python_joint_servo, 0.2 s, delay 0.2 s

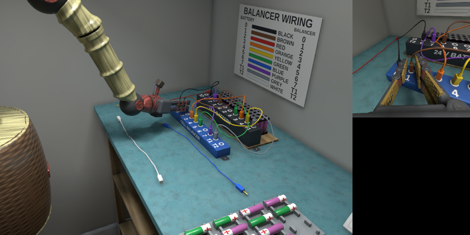R joints -3 12 86 58 157 49 9, 744 123 65, 88 35 -32, 37 -93 2, 20. Torso joints 301. Base. Camera 239 -877 576, 38 80 -45, 90 -43 0
arm.servo_j([-0.055, 0.204, 1.506, 1.016, 2.734, 0.855, 0.152])
arm.gripper.move(0.020)
torso.move(0.301)
base.move(0.000, 0.000, 0.000)

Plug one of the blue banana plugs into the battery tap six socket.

arm.servo_j([-0.040, 0.101, 1.511, 1.116, 2.697, 0.821, 0.178])
arm.gripper.move(0.019)
